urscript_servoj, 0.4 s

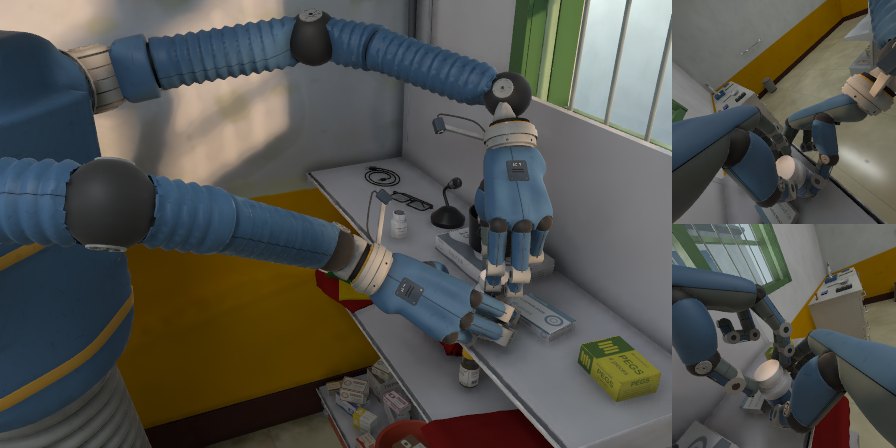R joints 92 -16 54 64 32 53 -2, 839 321 51, 47 67 -57, 82 -58 0, 57, tips 26 32 198, 42 115 200, 12 115 199, -19 69 90. L joints 102 37 64 54 -38 -60 -64, 844 329 124, 0 0 -100, -41 91 0, 49, tips 27 -35 198, 42 -110 199, 11 -111 199, -19 -69 90. Torso joints 367. Camera 968 -629 710, -36 81 -46, 92 40 -2
servoj([1.6021, -0.2869, 0.9413, 1.1091, 0.5548, 0.9271, -0.0367]) # right
rq_move(160) # right
set_thumb([0.026, 0.032, 0.198]) # right
set_index([0.042, 0.115, 0.200]) # right
set_middle([0.012, 0.115, 0.199]) # right
set_ring([-0.019, 0.069, 0.090]) # right
servoj([1.7761, 0.6396, 1.1104, 0.9496, -0.6599, -1.0389, -1.1209]) # left
rq_move(173) # left
set_thumb([0.027, -0.035, 0.198]) # left
set_index([0.042, -0.110, 0.199]) # left
set_middle([0.011, -0.111, 0.199]) # left
set_ring([-0.019, -0.069, 0.090]) # left
set_torso([0.367])

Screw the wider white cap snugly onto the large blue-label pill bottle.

servoj([1.6048, -0.2866, 0.9399, 1.1157, 0.5498, 0.9306, -0.0332]) # right
rq_move(185) # right
set_thumb([0.027, 0.065, 0.190]) # right
set_index([0.040, 0.097, 0.196]) # right
set_middle([0.011, 0.099, 0.194]) # right
servoj([1.9112, 0.7056, 0.9412, 1.2075, -0.7943, -0.7342, -0.6574]) # left
rq_move(144) # left
set_thumb([0.026, -0.028, 0.198]) # left
set_index([0.042, -0.119, 0.199]) # left
set_middle([0.011, -0.120, 0.199]) # left
set_ring([-0.018, -0.065, 0.101]) # left
